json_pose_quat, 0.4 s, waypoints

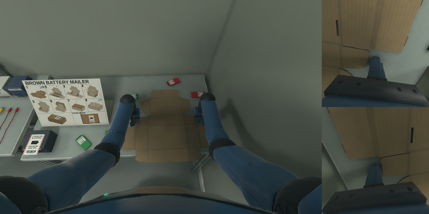R 571 -242 12, 0 0 -100, -3 100 0, 0. L 559 172 12, 0 0 -100, -3 100 0, 0. Base. Head 0 57. Camera 100 0 898, 54 0 -84, 0 -100 0
{"right": {"position": [0.571, -0.242, 0.012], "rotation": [0.001, 0.016, -1.000, -0.001], "gripper": 0.000}, "left": {"position": [0.559, 0.172, 0.012], "rotation": [0.000, -0.014, 1.000, -0.001], "gripper": 0.000}, "base": [0.000, 0.000, 0.000], "head": [0.002, 1.000]}

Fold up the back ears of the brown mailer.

{"right": {"position": [0.571, -0.230, 0.013]}, "left": {"position": [0.559, 0.159, 0.013]}, "head": [0.003, 1.000]}
